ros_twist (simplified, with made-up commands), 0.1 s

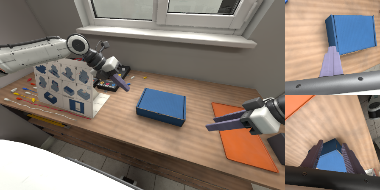R 420 -183 917, 17 41 -90, -79 60 13, 53. L 480 222 940, 26 -46 -85, -1 -88 47, 0. Base. Camera 147 26 1276, 67 22 -71, 32 -95 0

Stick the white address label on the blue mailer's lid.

right_twist: {linear: {x: -0.045, y: -0.218, z: -0.002}, angular: {x: 0.53, y: 0.16, z: -0.65}}
right_gripper: {position: 0.052}
left_twist: {linear: {x: 0.000, y: 0.000, z: 0.000}, angular: {x: 0.00, y: 0.00, z: 0.00}}
left_gripper: {position: 0.000}
cmd_vel: {linear: {x: 0.000, y: 0.000}, angular: {z: 0.00}}
